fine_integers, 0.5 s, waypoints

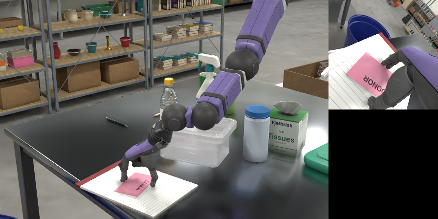R 7 611 24, -1 0 -100, 90 44 -1, 78, tips 15 1 122, 24 94 122, 6 95 123, -8 30 75, -18 31 66. Base. Camera -1007 1379 705, 71 -61 -34, -65 -76 -1
737,61099,2369,-16579,-26571,107,7784,1537,137,12228,2355,9362,12199,629,9481,12289,-837,3038,7485,-1757,3146,6563,0,0,0

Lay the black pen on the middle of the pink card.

779,61119,5383,-16578,-26571,111,7885,1542,94,12222,2351,9414,12204,623,9505,12280,-836,3138,7782,-1760,3260,7094,0,0,0
